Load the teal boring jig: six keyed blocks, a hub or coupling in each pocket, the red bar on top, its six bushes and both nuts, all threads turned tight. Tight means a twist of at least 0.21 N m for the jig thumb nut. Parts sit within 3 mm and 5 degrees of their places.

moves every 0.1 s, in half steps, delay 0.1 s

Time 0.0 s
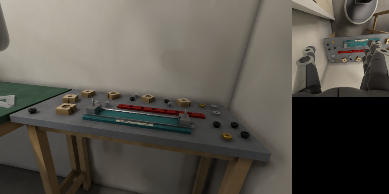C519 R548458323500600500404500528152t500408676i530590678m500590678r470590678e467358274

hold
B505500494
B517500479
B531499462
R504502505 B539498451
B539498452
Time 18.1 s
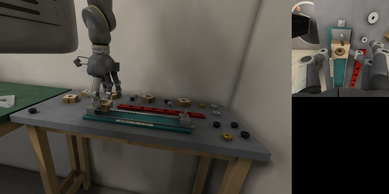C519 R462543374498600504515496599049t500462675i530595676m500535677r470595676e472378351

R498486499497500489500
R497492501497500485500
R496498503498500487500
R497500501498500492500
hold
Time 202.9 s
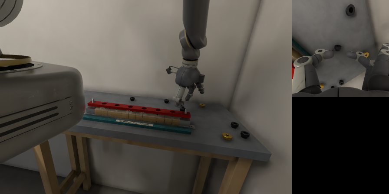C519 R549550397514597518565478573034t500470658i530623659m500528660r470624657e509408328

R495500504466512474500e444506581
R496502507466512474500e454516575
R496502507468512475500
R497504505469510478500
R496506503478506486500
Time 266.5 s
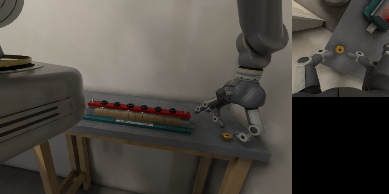C519 R574555347499600503464497593033t500471658i530625657m500527660r470625657e516411319

R497502501
R500502500
hold
R500500500
hold
hold
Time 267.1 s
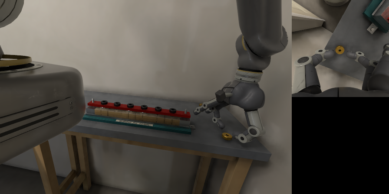C519 R574555348499600503464497593033t500471658i530625657m500527660r470625657e516411319

hold
R500508500
R500514500
R500516500
R500512500
R498506499
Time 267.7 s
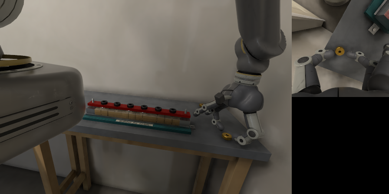C519 R574558348498600503464497593033t500471658i530625657m500527660r470625657e518413320

hold
hold
hold
Rt500509500m500491500
Rt500501499m500498499
Rt500503498i500497503m500495497r500498501
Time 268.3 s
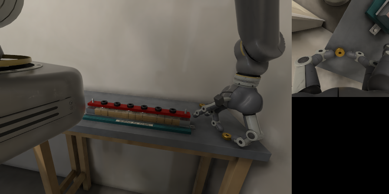C519 R574559347499600503464497593025t500474658i530625657m500523660r470625657e518413320

Rt500503500i500500501m500495500r500500499
Rt500508500m500496501r500501499
Rt500499500i500501499m500501501
Rt500500498i500499501m500496497r500498502
Rt500502497i500497503m500491495r500493506
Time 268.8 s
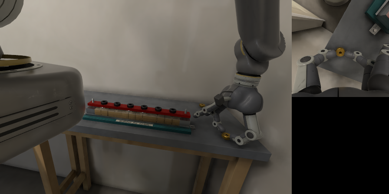C519 R574558347499600503464497593022t500476658i530623659m500521660r470625657e518413320

Rt500505497i500493506m500490495r500493506
R500500500t500506497i500491507r500492506
Rt500508497i500491507m500489496r500492506
R500498500i500493505r500492506
R500490500i500494504r500492505
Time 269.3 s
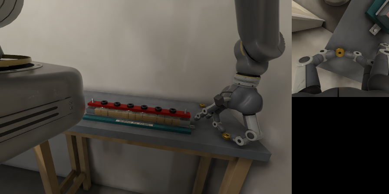C519 R574558348499600503464497593021t500475658i530613667m500520660r470613666e518413320

R500476500r500492505
R496464503i500496503m500488494r500492505
R491458504500498500500i500496503r500492505
R474454513500492500500i500497502r500493504
R452450524500480500500i500501499
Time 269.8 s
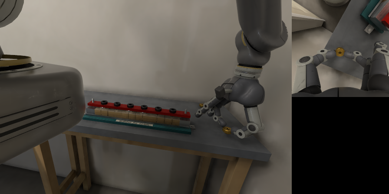C519 R573550348499600503462497593021t500476658i530606672m500520660r470601674e512406318

R431448535500472500500
R418448541500466500500
R417452543499466502500
R420458541499468502500
R431470535499474502500
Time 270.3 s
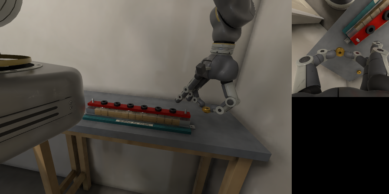C519 R552536358498600503438497578021t500476658i530603674m500520660r470598675e496395317

R446484527499484502500
R467504518501492503500
R486522508502496501500
R497526501
R500516500
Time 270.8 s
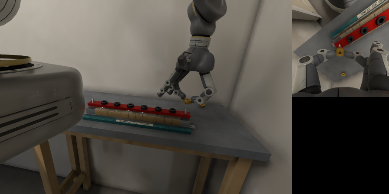C519 R542536364498600503429496570021t500476658i530603674m500520660r470598675e494394318

R500510500
R500506500
hold
R500500500
hold
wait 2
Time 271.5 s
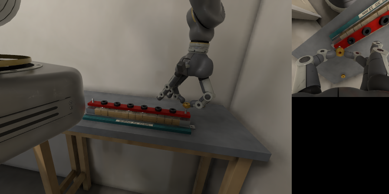C519 R542539364498600503429496570021t500476658i530603674m500520660r470598675e495395319

hold
R499504497
R499508497
R501508498
R500506500
R500506500
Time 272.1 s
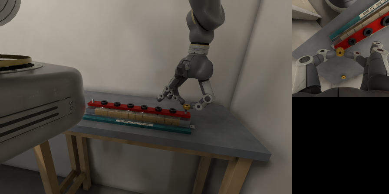C519 R542540363498600503429496570021t500476658i530603674m500520660r470598675e496395319

R500506500
R500504500
hold
hold
R500506500
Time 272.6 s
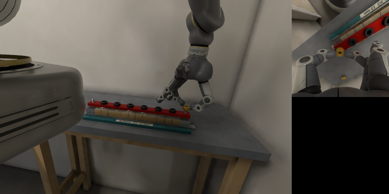C519 R542541363498600503429496570021t500476658i530603674m500520660r470598675e497396320

R500510500
R500508500
R500506500498506499500e496502511
R500504500498542499500e487500520
R500502500500582500500
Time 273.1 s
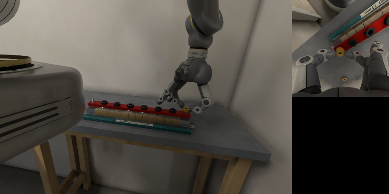C519 R542543363498600503439497579021t500476658i530603674m500520661r470598675e496397322

R500502500500598500500
R500502500500602500500
R502502501500602500500
R503502499500602500500
R503502499500600500500
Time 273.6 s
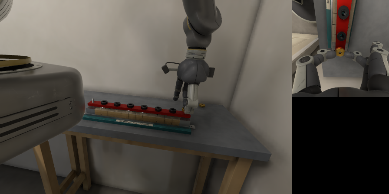C519 R542543364501600503531497595021t500476658i530603674m500520661r470598675e490396329

R501502498500600500500
R501502498500600500500
R501502498500600500500
R501502498500602500500e470510543
R501502498500602500500
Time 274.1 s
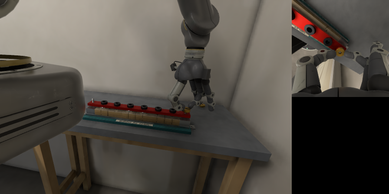C519 R542543364503600501592497538021t500476658i530603674m500520661r470598675e484397336

R501502498500600500500
R502502496500600500500
R500502496500600500500
R499502497500600500500
R499502497500600500500
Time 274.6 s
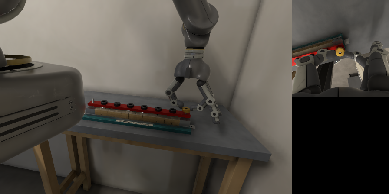C519 R542543363502600499578497438021t500476658i530603674m500520661r470598675e475402349

R499502497497600501500
R499502497497600501500
R499502497500600500500
R498502499500600500500
R498502499500600500500
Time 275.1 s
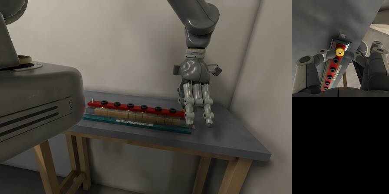C519 R542543363499600497492497400021t500476658i530603674m500520660r470598675e467410361

R498502499500600500500
R498502499500600500500
R500502500500598500500
R500502500499592502500
R500502500499556502500
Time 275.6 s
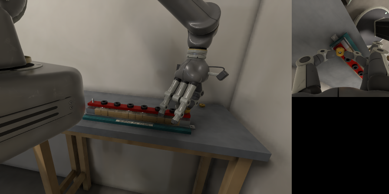C519 R542543363497600499414497448021t500476658i530603674m500520660r470598675e461421371

R500502500498518499500
hold
hold
R500500500501494498500t500505498i500504498m500491495r500499500
R500500500503490495500t500502499i500501499m500497498
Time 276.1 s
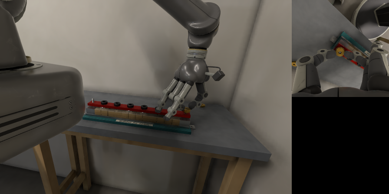C519 R542543363498600499411498454021t500476658i530603673m500520660r470598675e459422372

R502500501503490495500t500499500i500499500m500501500r500501500
R502500501501482498500t500498500i500499501m500502500r500501500
R502500501500448500500t500496500i500496502m500503500
R501500498500412500500t500495500m500504500
R501500498500396500500t500497500i500503498m500505500r500503498
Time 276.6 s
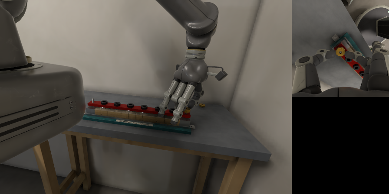C519 R542543363500600500437500422027t500473658i530600675m500523660r470599675e462416367

R500500500500394500500i500511493r500510494
R500500500500394500500i500516490m500501500r500515491
R498500499500394500500i500515489r500516489
R500498500500394500500i500513490r500514490
R500498500500394500500i500509493r500511491
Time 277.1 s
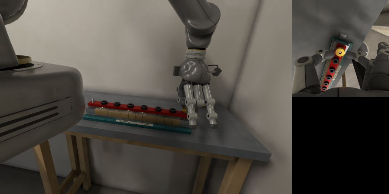C519 R542544363500600500535500406032t500471658i530619662m500526660r470617663e471406355

R500500500500394500500i500505495
R500500500500394500500i500502498r500503497
R500500500500396500500i500503497r500503497
R500500500500396500500i500503497
R498500499500394500500i500505496
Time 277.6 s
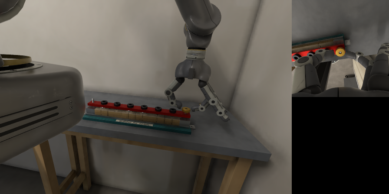C519 R542544363500600500598500482031t500471658i530621660m500526660r470620661e480400344

R499500497500394500500r500503497
R501498498499396502500i500503497
R500500500499396502500r500503497
R500500500500394500500r500503497e519494474
R500500500500394500500r500503497
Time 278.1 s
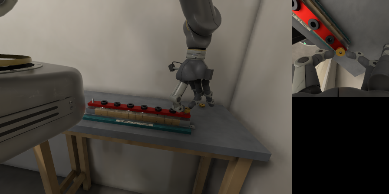C519 R542543363500600500565500576031t500471658i530624657m500526660r470618663e486398335

R500500500500396500500r500503497
R500500500500396500500
R500500500500394500500
R500500500500394500500
R500500500500396500500r500506495
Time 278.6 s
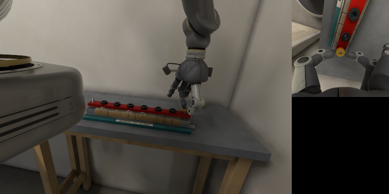C519 R542544363500600500469500595031t500471658i530624657m500526660r470616665e493397327

R501500498500402500500
R501500498500440500500
R500500500r500505496
R499500502499498502500r500505496
Rr500505496
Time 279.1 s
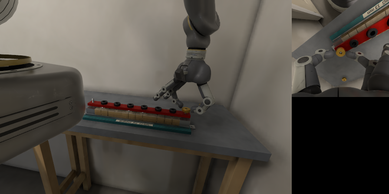C519 R542543363500600500428500570031t500471658i530624657m500526660r470621660e496397324

R500500500500502500500r500504496
hold
Rr500503497
Rt500504500m500496500r500503497
R500500500500504500500t500508500m500493500
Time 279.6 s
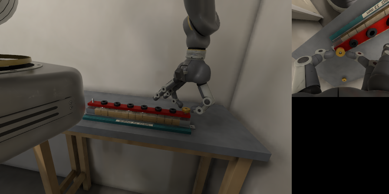C519 R542544363500600500429500570031t500471658i530624657m500526660r470621660e496397324

R500500500500508500500t500503499i500499501m500496498r500502498
R500500500500510500500t500503498i500493506m500495497r500499500
R501500498500510500500t500501499m500497498r500499501
R501498498500512500500t500502499i500493506m500496499
R501498498500518500500t500502499i500494504m500495499r500501499
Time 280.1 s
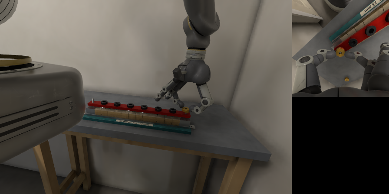C519 R542543363500600500436500577022t500476657i530618663m500522659r470618663e495397324

R500500500500552500500t500503499i500495503m500494498r500499501
R500500500500588500500t500504499i500496503m500492497r500498502
R500500500500602500500i500495503r500497502
R501502498500604500500t500505498i500494504m500491496r500497502e475502532
R501502498500606500500t500506498i500494504m500490496r500498501
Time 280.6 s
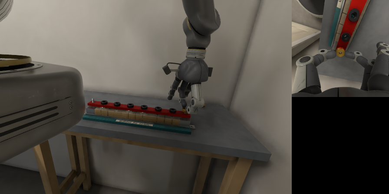C519 R542543363500600500508500600022t500477657i530609668m500522660r470612667e490397330

R503502499500606500500i500495503m500488495r500501499
R501502498500604500500t500506497i500495503r500502498
R501502498500604500500t500507497i500495502m500487494r500503498
R501502498500606500500i500495502r500503498
R501502498500606500500t500508496i500496502m500486493r500502498
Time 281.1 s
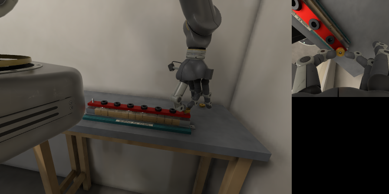C519 R542543363500600500590500544022t500477658i530601673m500522660r470609670e484398338

R501502498500606500500t500509496i500496502m500485493
R501502498500604500500i500496502r500500499
R499502497500604500500
R499502497500606500500i500497502r500504498
R499502497499604502500e469522544
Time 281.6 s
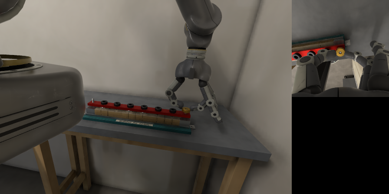C519 R542543363500600501589500455022t500477658i530597675m500521660r470603673e478401345

R499502497499604502500
R498502499498606499500
R498502499498604499500m500485492r500499500
R498502499500604500500
R498502499500606500500r500497502
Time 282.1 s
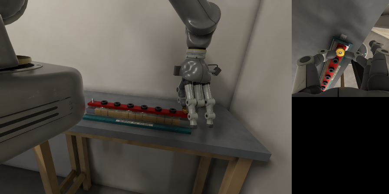C519 R542543363500600501498501400021t500476658i530595676m500521661r470606671e468409359

R498502499499606502500r500495503
R498502499499604502500
R497502501500604500500r500498501
R499502502500598500500r500499500
R499502502500558500500
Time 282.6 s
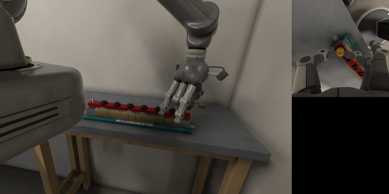C519 R542543363500600501414501448021t500477658i530595676m500521660r470602674e459421371

R499502502500518500500r500498501
Rr500496502
hold
Rt500507496m500488494r500498501
R499502502499494502500t500502499m500496498r500501499
R499502502499490502500t500499500m500501500r500503499
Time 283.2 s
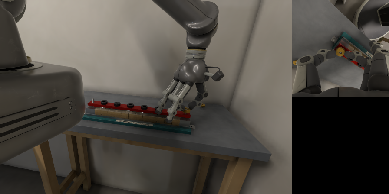C519 R542543363500600501411501455022t500476658i530595676m500521660r470598675e459422372

R499502502500488500500t500498500m500502500
R499502502500480500500t500496500m500504500
R501500498500448500500t500495500m500505500
R501500498500412500500i500511494m500503500r500508495
R501498498500396500500t500498500i500517491r500516489
